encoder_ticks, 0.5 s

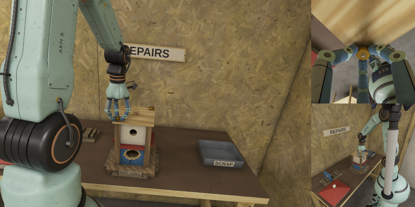R joints 13 3 127 2 43 145, 334 -76 268, 0 0 -100, -93 -36 0, 23, tips 0 -19 148, 16 10 148, -17 9 147. Torso joints 280. Base. Camera -339 -224 610, 93 -1 -37, 3 -100 9
2190,2078,3494,2072,2532,3695,23,0,-19,148,16,10,148,-17,9,147,280,0,0,2048

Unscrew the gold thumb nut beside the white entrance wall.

2192,2079,3495,2076,2530,3068,4,0,1,137,-6,-5,132,5,-2,133,280,0,0,2048
